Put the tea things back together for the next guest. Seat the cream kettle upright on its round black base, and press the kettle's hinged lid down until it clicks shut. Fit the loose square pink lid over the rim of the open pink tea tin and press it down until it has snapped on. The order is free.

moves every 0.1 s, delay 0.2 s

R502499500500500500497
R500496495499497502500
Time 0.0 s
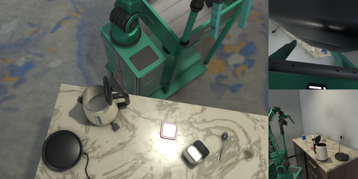C570 R583691369504583445584527546128e525672471

R497494486499492506492
R492492477499486511500
R487490470498481516493
R481490464497476520500
R475491461498473523493
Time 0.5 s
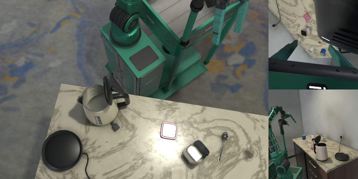C570 R579688360501583444569540561113e526672468

R468494460499471525500
R464498464499471527492
R459502468501470528500
R454506471503469529492
R451511476505470528500
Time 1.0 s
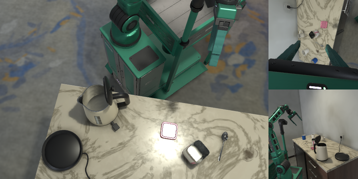C570 R561687340492581442505558581098e527672464

R448516482506469528491
R444521489508469527500
R444524497509469525492
R445528505510469522500
R444531513510469520491
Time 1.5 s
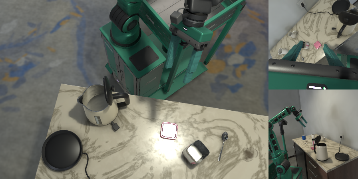C570 R533696332484582446436533569073e524671466

R450532521508470516500e494501515
R455533527507470513491
R458536533505470510500
R465536538503471507494
R475532538500474504500
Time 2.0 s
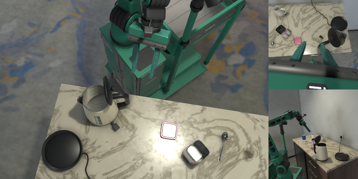C570 R506715343491586449403503523055e524674480

R483529535497477502497
R491522527496482500500
R496515521496487499500
R499508512497493500500
hold
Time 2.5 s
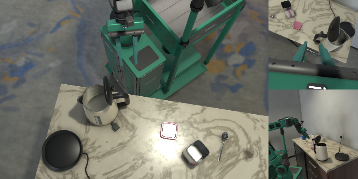C570 R497729359509582444401501485046e526679493

R501500501
hold
hold
hold
hold
R502499501
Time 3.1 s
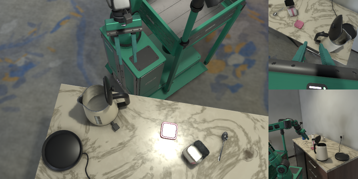C570 R497730360510582443401500483046e527680494

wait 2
R501499499
R502499491
R503499481
R505499470500501500500
R505499461
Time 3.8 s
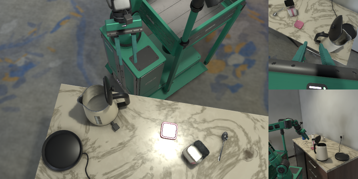C570 R498730357510582443401500483046e525678491

R503500454500501500500
R499499451
R486499461499502500500
R473499476
R465500487
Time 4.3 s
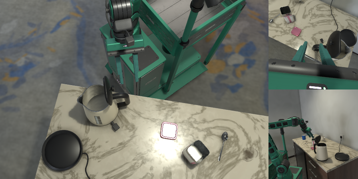C570 R498730335509582444401500485046e516671473

R462501492
R461501495
R462504495500500500500
R469511497
R480517498
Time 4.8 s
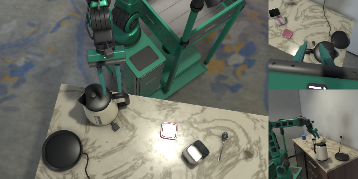C570 R478731329508582443401500486046e509668464

R490519500
R497519500
R501515501
R502511501
R503511501
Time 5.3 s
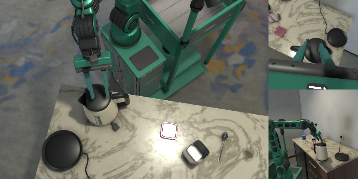C570 R470740328508582443401500486046e507668461

R503511501
R503511501
hold
R503511501
hold
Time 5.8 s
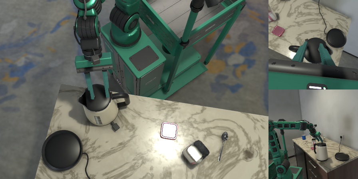C570 R470740328507581441401498486046e508668462

hold
R504502501
R507493503503499497500
R517487510
R526486517501500497500
R536493524501502497500
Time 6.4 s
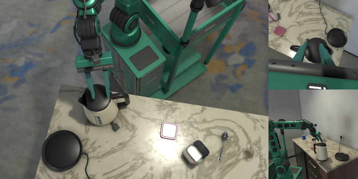C570 R471739328508582443401499485046e508668462

R539503526502503497500
R539514525502502497500e514504511
R532526521502502497500
R522532513501502497500
R513532506501502498500
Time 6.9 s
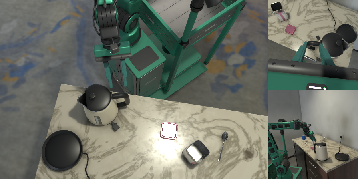C570 R489741340510582444401505489046e518671474

R506527503501501498500
R504518502
R502510501
R502502501500501500500
hold
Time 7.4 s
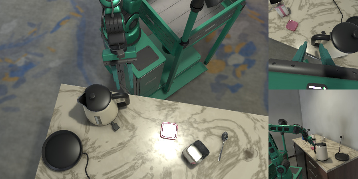C570 R494755343512583445401508491046e520672476

hold
R502504497
R503509494
R503514491
R503517488
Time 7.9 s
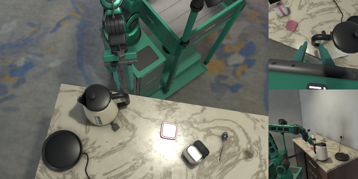C570 R495757341511583445401508492046e520672474

R504521486
R504522486
R504520487
R503517488
R503513491
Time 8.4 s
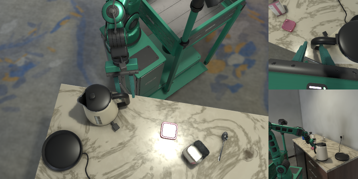C570 R496768334512583445401508492046e513669465

R503508494
R502503498
hold
hold
R501499501500500500460
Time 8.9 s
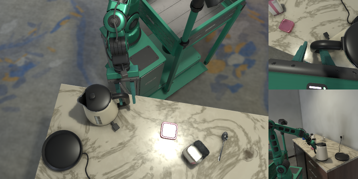C570 R496772331511583445401508492046e509668461

R501499501500500500460
R501499501500500500460
hold
R502499500500500500477
hold
hold
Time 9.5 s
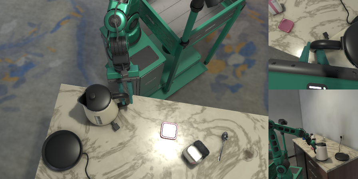C570 R496772331510583445401507492023e510668462

hold
hold
R501499501
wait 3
R501493500
R501487500
R500479498
R498474496
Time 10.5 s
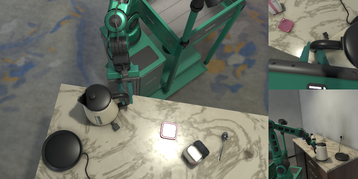C570 R496771331512583445401509492023e509668461

R492469492
R489469486
R486476482
R487485482
R488489485
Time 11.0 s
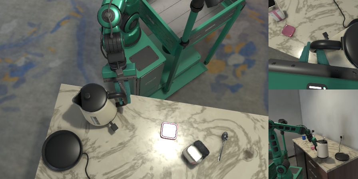C570 R493759326513583446401511492023e507667459

R492491490499500503500
R496494495
R499496499
R500496501
R500496502499500504500
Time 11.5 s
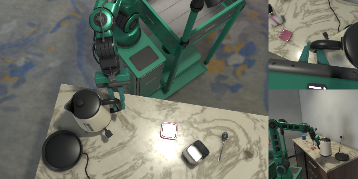C570 R488756320513583446401511492023e503667455

R500496502499500505500
hold
hold
R497497496499501503500
R492497490499502504500
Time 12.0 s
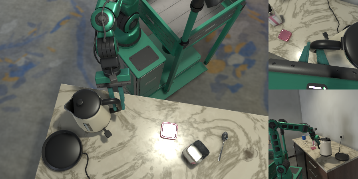C570 R488756320512583446401509492023e504667456

R488497484499502504500
R484496480499503503500
R479497475499505503500
R475497470499506504500
R473497465499506504500
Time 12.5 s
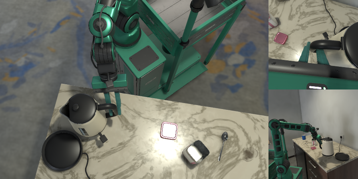C570 R482756312509583445400508496023e497666448

R472497464499506503500
R470498462498507503500
R471500463498507503500
R474501466499506503500
R477502470499506503500
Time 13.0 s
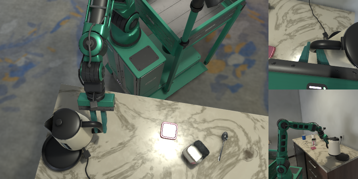C570 R467757293501583444401506508023e483669430

R480503475499506504500
R483503480499505504500
R487502484499504503500
R491500490
R496499495500501503500
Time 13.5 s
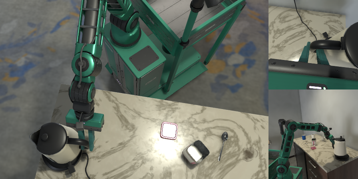C570 R455760278494583444402505518023e475673417

hold
hold
hold
hold
hold
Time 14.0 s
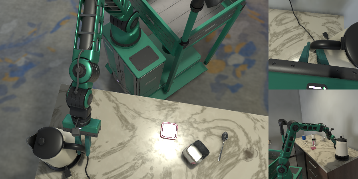C570 R454761275494583444402506519023e474674415

R500495502
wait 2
R501496502501500504500
hold
R501496502500500503500
R499498501
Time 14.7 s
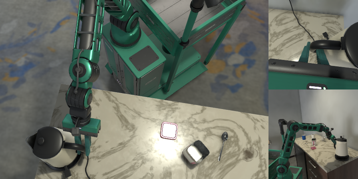C570 R454761276493583445402505520023e474674415

R499501500
R499504499
R499507499500500502500
R499508499
R499508500
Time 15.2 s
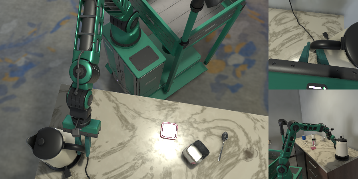C570 R453762275493583444402505519023e474674414

R500506501
R501505502
R501502502500500502500
R501500502
R501499502500500501500
